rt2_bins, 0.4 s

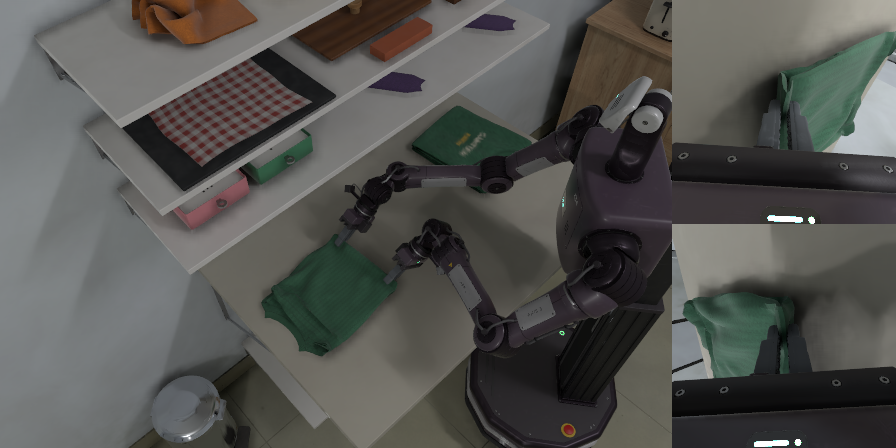R 729 -78 35, 52 44 -74, -43 -62 -66, 8. L 563 36 33, 59 37 -72, 43 61 67, 7. Base. Camera 468 964 1495, 15 -60 -79, -98 -17 -6

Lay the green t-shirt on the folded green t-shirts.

0 128 129 147 138 127 123 245 132 136 148 134 121 116 242 128 128 128
